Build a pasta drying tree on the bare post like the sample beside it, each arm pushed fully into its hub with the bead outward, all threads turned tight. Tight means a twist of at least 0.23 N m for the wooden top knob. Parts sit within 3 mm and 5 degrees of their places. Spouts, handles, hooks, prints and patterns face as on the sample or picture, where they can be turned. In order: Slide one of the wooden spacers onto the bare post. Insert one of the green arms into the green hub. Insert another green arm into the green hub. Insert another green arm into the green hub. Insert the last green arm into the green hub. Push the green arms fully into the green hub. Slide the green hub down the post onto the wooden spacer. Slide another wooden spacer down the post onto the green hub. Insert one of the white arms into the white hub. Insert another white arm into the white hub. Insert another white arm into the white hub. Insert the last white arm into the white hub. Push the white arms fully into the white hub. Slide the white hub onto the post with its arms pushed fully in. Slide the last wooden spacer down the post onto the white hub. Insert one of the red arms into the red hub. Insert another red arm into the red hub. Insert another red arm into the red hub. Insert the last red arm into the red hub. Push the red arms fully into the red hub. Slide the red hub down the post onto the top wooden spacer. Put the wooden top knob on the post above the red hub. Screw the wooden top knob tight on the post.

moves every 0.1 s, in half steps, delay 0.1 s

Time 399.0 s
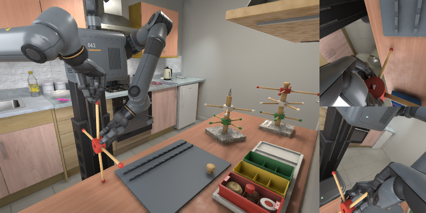C517 R444532378500600500528500596000t518546621i524557626m506547622r487542559e356495359 L448576379451526417548428449045t517485623i526423625m506423624r486457556e500468446

R501474504t499498500r500500501 Li500521495m499521493
R501484502 Li500521495m499521493
R500490500 Li500521495m499521493
Rt499498500 Li500521495m499521493
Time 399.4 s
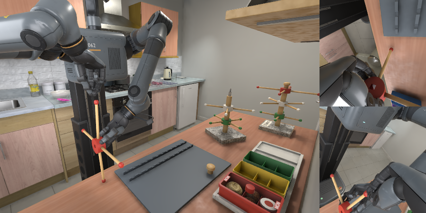C517 R445526379500600500528501596000t518546620i524557626m506547623r487541561e357493359 L448576379451526417548428449045t517485623i526423625m506423624r486457556e500468446

Li500521495m499521493
Li500521495m499521493
Rt499498500m500504502 Li500521495m499521493
Rt499495501i500500499m500507502r500499501 Li500521495m499521493
Rt499488502i500505500m500512503r500499504 Li500521495m499521493
